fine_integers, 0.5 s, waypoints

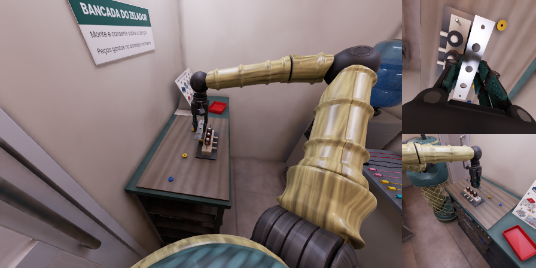R 610 -375 135, 0 0 -100, 69 73 0, 34. Head -34 38. Camera 122 -50 544, 65 -44 -62, -56 -83 0
61004,-37504,13477,-11571,-29165,-38,3374,-5951,6620

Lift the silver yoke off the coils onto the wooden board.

68069,-30009,7175,-11582,-29233,-77,2789,-5937,6622
